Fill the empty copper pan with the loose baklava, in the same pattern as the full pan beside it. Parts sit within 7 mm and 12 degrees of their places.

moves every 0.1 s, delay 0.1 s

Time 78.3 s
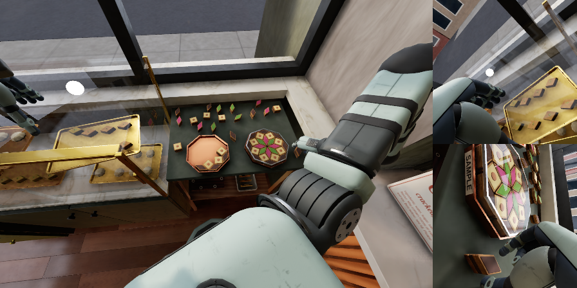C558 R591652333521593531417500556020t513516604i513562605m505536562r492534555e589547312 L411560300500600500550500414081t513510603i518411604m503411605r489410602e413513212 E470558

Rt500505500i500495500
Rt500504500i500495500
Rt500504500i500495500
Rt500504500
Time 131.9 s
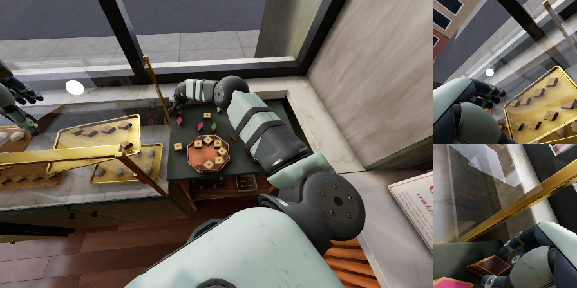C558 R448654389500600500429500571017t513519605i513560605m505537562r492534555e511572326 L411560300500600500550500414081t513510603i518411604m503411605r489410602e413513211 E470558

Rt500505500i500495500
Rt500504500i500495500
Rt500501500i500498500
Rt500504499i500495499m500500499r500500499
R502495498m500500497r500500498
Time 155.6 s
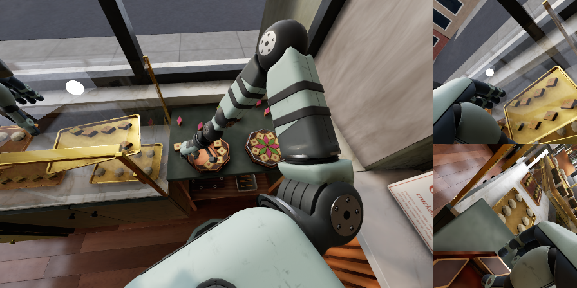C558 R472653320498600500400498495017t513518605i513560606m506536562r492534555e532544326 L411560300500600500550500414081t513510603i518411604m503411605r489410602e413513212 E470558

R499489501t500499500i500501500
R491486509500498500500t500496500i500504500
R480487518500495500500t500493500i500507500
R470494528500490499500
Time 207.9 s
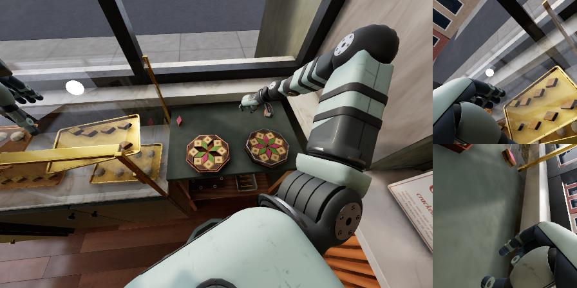C558 R538645384508597525404500528020t512517604i513562605m505536563r492534556e570544322 L411560300500600500550500414081t513510603i518411604m503411605r489410602e413513212 E470558

R532504538505492499500
R531505536505492499500
R527506530505493499500
R521505524506493499500
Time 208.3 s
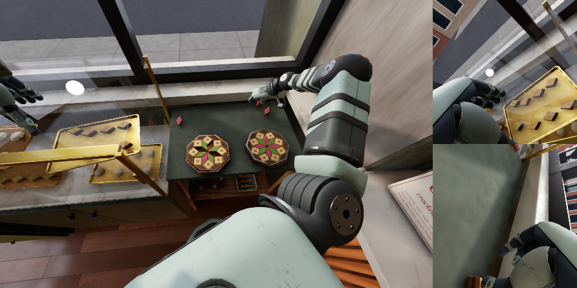C558 R551647400505595531401500517020t512517604i513562605m505536563r492534556e573559326 L411560300500600500550500414081t513510603i518411604m503411605r489410602e413513211 E470558

R514503515505494500500
R509502508504496500500
R504500503
hold
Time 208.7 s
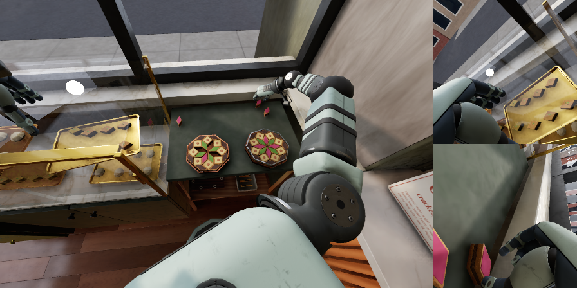C558 R557650407503593537400500509020t512517604i513562605m505536563r492534556e575573327 L411560300500600500550500414081t513510603i518411604m503411605r489410602e413513211 E470558

hold
hold
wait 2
R498498497
hold
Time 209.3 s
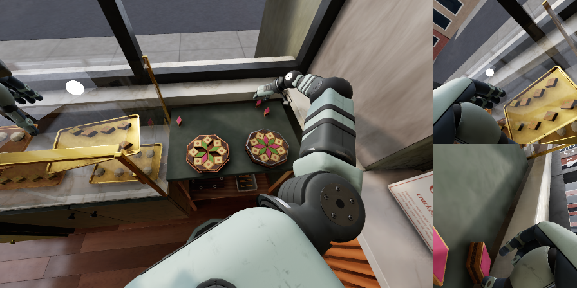C558 R557650407503593537400500509020t512517604i513562605m505536563r492534556e575574327 L411560300500600500550500414081t513510603i518411604m503411605r489410602e413513211 E470558

hold
hold
R500505498500499500500
R500511498t501501500i500499500
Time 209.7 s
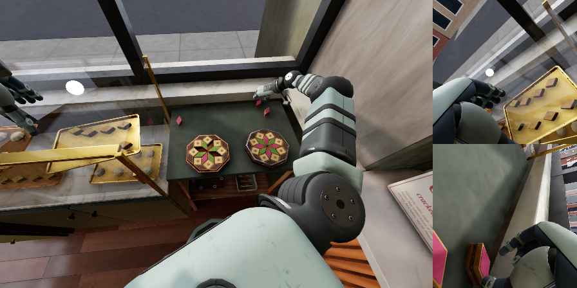C558 R556649407503593538400499509020t512517604i513562605m505536563r492534556e575573328 L411560300500600500550500414081t513510603i518411604m503411605r489410602e413513211 E470558

R501511498t501504500i500496500
R500506498
Ri500496500
Rt500503500i500496500
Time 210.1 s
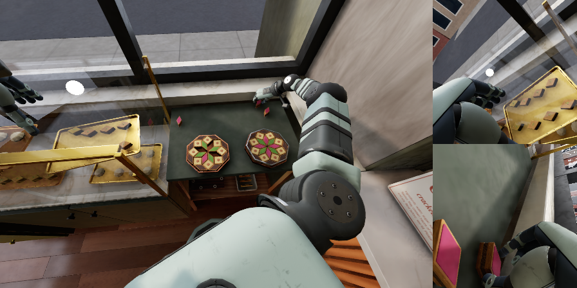C558 R556654407503593537400499508015t513520604i513559605m505536563r492534556e574578327 L411560300500600500550500414081t513510603i518411604m503411605r489410602e413513211 E470558

Ri500496500
Rt500503500i500496500
Rt500503500i500495500
Rt499500500i500499500
R499495498t500503500i501496499m500500498r500500498
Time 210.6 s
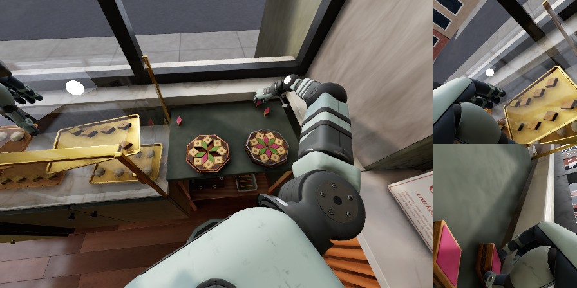C558 R557654407503593537400499508012t513522604i513556606m505536563r492534556e574578328 L411560300500600500550500414081t513510603i518411604m503411605r489410602e413513211 E470558

R499490497m500500497
R496483496500502500500t500505499i500495499r500500497
R494478493500505500500m500500497
R488478485500510500500r500500498
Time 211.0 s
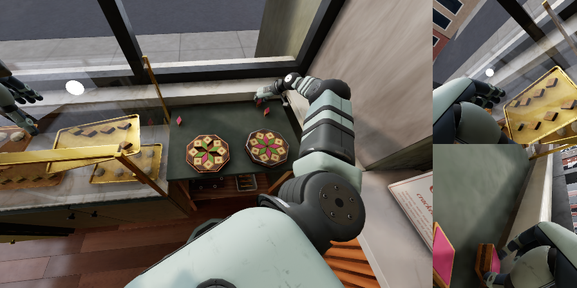C558 R556651406503593537400499509011t513522605i513554605m505536560r492534554e574573327 L411560300500600500550500414081t513510603i518411604m503411605r489410602e413513211 E470558

R482481476500514500500m500500498r500501498e497446491
R476486467500517499500e494447488
R470492459500518499500
R466496454500518500500
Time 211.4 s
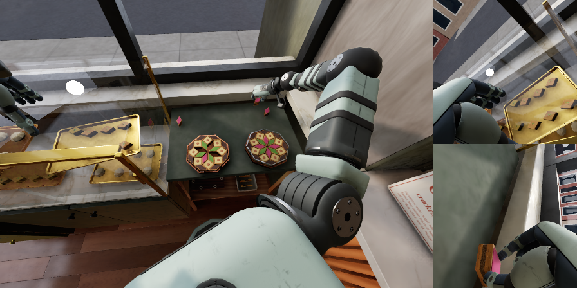C558 R550643398510593536404500528011t513522604i513554605m506536558r492535551e573552324 L411560300500600500550500414081t513510603i518411604m503411605r489410602e413513211 E470558

R464499452500518500500
R464500452499518500500
R464499452500518500500
R464498452500518500500
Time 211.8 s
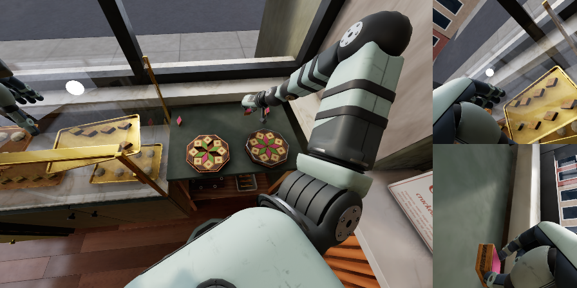C558 R536643379520593532415500553011t513522604i513554605m506536558r492535551e567537320 L411560300500600500550500414081t513510603i518411604m503411605r489410602e413513212 E470558

R464498453500518500500e458485500
R464499454500518500500e445488500
R465499455500518500500e438494500
R466499456500518501500e433501498
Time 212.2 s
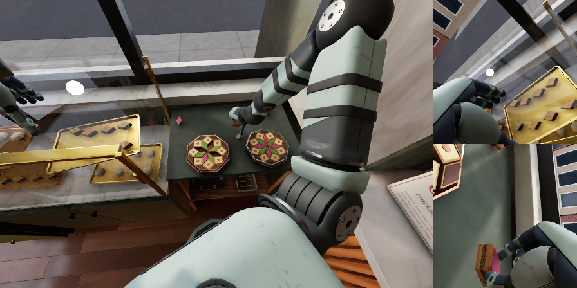C558 R522642359528593525432501573011t513522604i513554605m506536558r492535551e550531319 L411560300500600500550500414081t513510603i518411604m503411605r489410602e413513212 E470558

R467498457501518501500e423504489
R468499458501518501500
R468500457501519501500
R472503462501520501500
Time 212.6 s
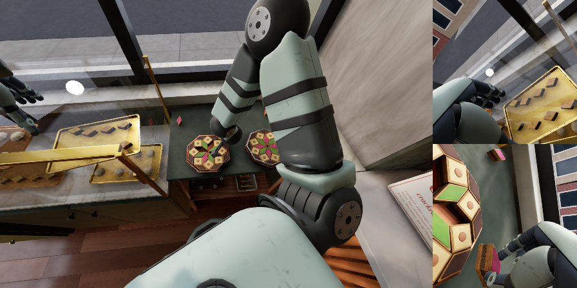C558 R509643341533593517452501588011t513522604i513554605m506536558r492535551e518531314 L411560300500600500550500414081t513510603i518411604m503411605r489410602e413513212 E470558

R478506469500520501500
R485506479500517501500e474512486
R491505488500513500500e488510497
R497503494500508500500e496507502
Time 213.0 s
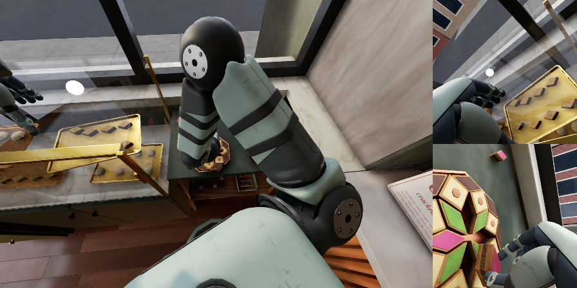C558 R500645328537593509477500597011t513522604i513554605m506536558r492535551e499536303 L411560300501600500550500414081t513510603i518411604m503411605r489410602e414513212 E470558

R500501498e499503502
R501500499
hold
hold
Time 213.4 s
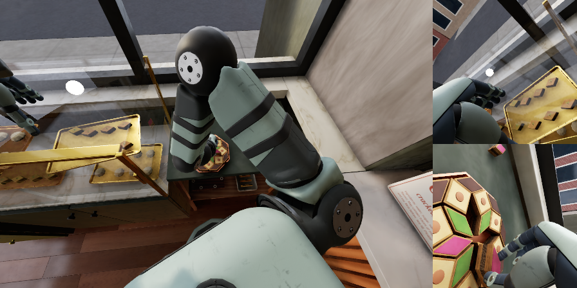C558 R498646326537593506484500599011t513522604i513554605m506536558r492535551e497537302 L411560300500600500550500414081t513510603i518411604m503411605r489410602e413513212 E470558

R501501501500501500500
R501503502500503499500e501507507
R501506501500503499500e501511510
R501508500e501512511
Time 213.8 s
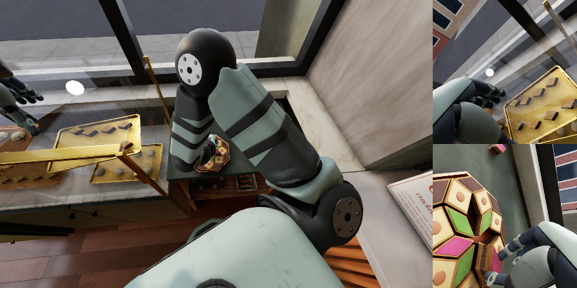C558 R498646326538592506486500599011t513522604i513554605m506536558r492535551e497539304 L411560300501600500550500414081t513510603i518411604m503411605r489410602e413513212 E470558

R501508500
R501508499
R502507499
R502505499t501504499
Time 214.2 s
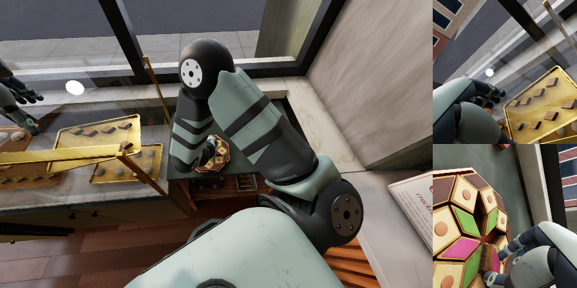C558 R498650326539592505487500599011t513522604i513554605m506536558r492535551e496543306 L411560300500600500550500414081t513510603i518411604m503411605r489410602e413513212 E470558

Rt500502500i500498500
Rt500499500i500501500
hold
Rt500499500i500501500
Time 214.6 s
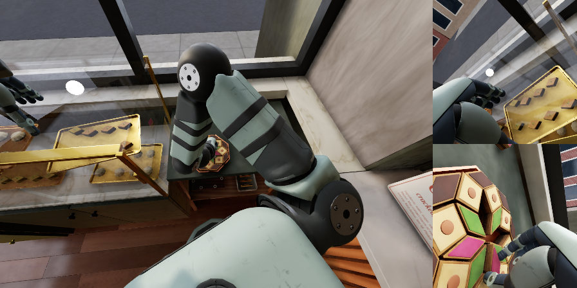C558 R498651326539592505487500599011t513522604i512555606m506536558r492535551e496544307 L411560300501600500550500414081t513510603i518411604m503411605r489410602e413513212 E470558

R501500499t500499500i500501500
Rt500498500i500502500
Rt500495500i500503500
hold
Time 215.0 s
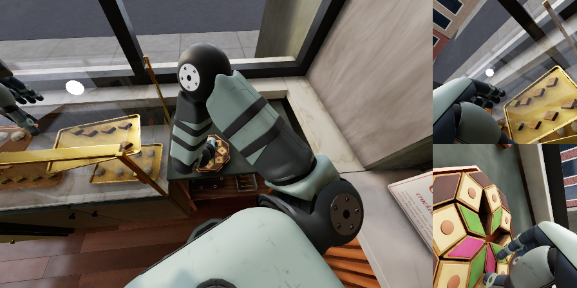C558 R498651326538592505487500599013t512521604i513556606m506536558r492535551e496544307 L411560300501600500550500414081t513510603i518411604m503411605r489410602e413513212 E470558

Rt500495500
hold
Rt501498500
Rt501500500
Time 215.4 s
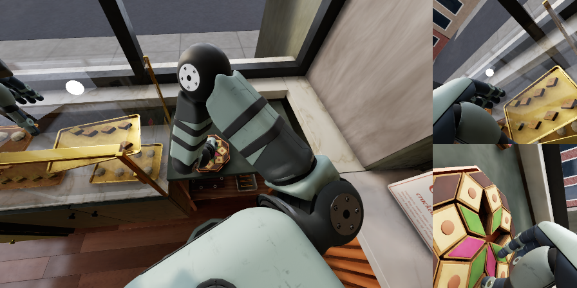C558 R498651326538592505487500599020t512515604i513559606m506536558r492535551e496544307 L411560300501600500550500414081t513510603i518411604m503411605r489410602e413513212 E470558

Rt501501500
Rt500502500
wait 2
R502500500t501502500
R503501501
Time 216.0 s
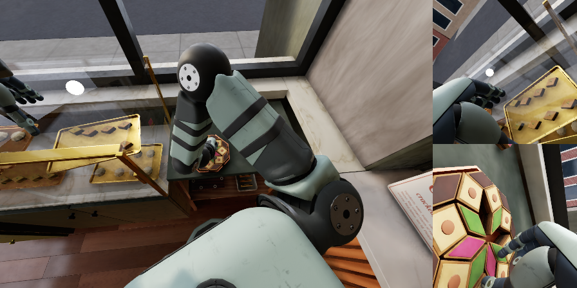C558 R498651326539592505487500599018t512517604i513559606m506536558r492535551e496544307 L411560300501600500550500414081t513510603i518411604m503411605r489410602e413513212 E470558

hold
hold
R502495500
R503490500t501500500i500502500
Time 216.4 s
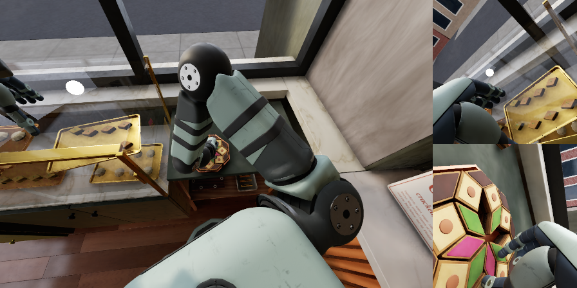C558 R499651327539592505487500599018t513517604i513559606m506536558r492535551e496544307 L411560300501600500550500414081t513510603i518411604m503411605r489410602e413513212 E470558

R508485505500499501500t500498500i500504499m500500502r500499502
R514484511500497502500m500500503r500499503
R524489520499495503500i500502500m500500504r500499504
R533495528499493504500
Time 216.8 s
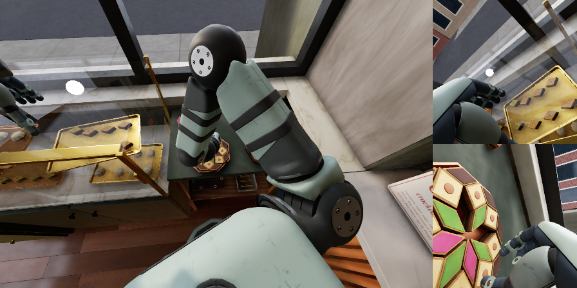C558 R502646330537593506484500599020t513516604i513562605m506536560r492534553e501539308 L411560300501600500550500414081t513510603i518411604m503411605r489410602e414513212 E470558

R540499534499492505500e563494533
R544500538499491506500e583495532
R545500539498491506500e600498523
R545500539498491506500
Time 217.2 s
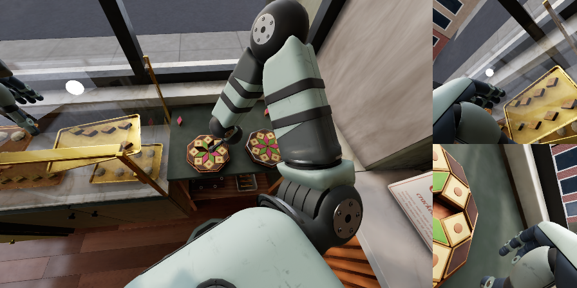C558 R518645345528596508473500596021t513516604i513563605m506536562r492534555e527535320 L411560300501600500550500414081t513510603i518411604m503411605r489410602e413513212 E470558

R545500537498490506500
R544500537498490505500
R543500537498490505500
R541500538497490505500
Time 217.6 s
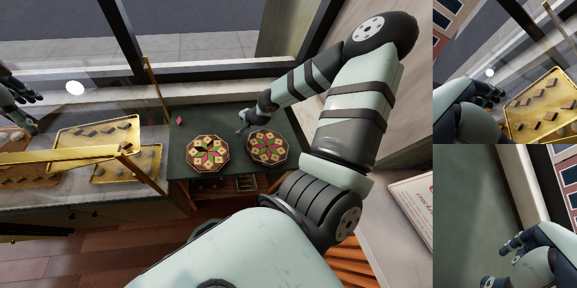C558 R535645362519598508460500592021t513516604i513563606m506536562r492534555e569539319 L411560300500600500550500414081t513510603i518411604m503411605r489410602e412513212 E470558

R540501538497490506500
R541502538497491506500
R540504536497491505500
R539506535497491505500
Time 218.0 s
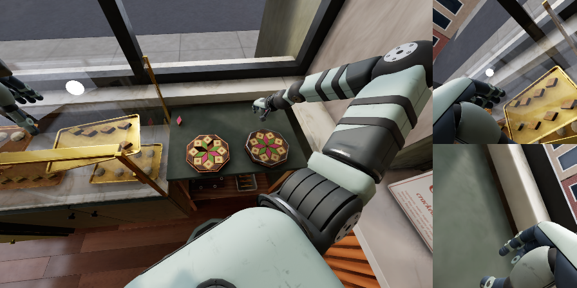C558 R552646379509599506448500586021t513516604i513563606m506536562r492534555e587546313 L411560300500600500550500414081t513510603i518411604m503411605r489410602e413513212 E470558

R533507529497491505500
R526506523497492505500
R518505515497493504500
R510503508498495503500
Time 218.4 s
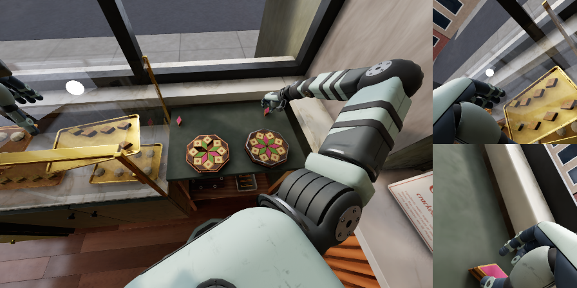C558 R564649391502600501438500578021t513516604i513563606m506536562r492534555e588556316 L411560300500600500550500414081t513510603i518411604m503411605r489410602e412513212 E470558

R504501502
hold
R500498499
hold
